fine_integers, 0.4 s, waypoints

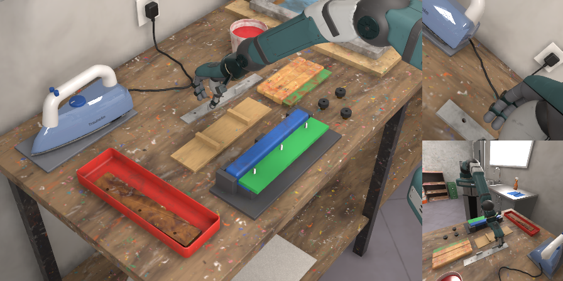R 690 429 45, 8 7 -99, 85 52 10, 26, tips 15 27 124, 21 67 125, 4 68 125. Base. Camera -442 640 955, 72 -14 -67, -20 -98 -1
68983,42910,4532,15120,27130,1540,2556,1529,2672,12440,2090,6697,12503,439,6759,12514,0,0,0

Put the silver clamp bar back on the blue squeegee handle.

70418,40944,4592,15049,26949,1369,2540,1531,2610,12429,2087,6712,12505,441,6779,12521,1,1,-3
